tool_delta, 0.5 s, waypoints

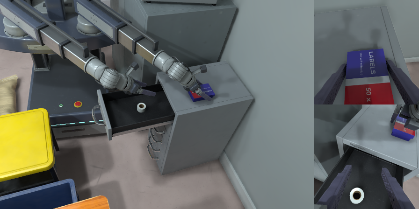R 52 879 816, 66 63 41, 59 -9 -80, 62. L 318 895 841, 68 70 23, 33 0 -95, 80. Camera 1533, 8 77 64, 99 -10 0

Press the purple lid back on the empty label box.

R500500500500500500500 L507501484500511500500
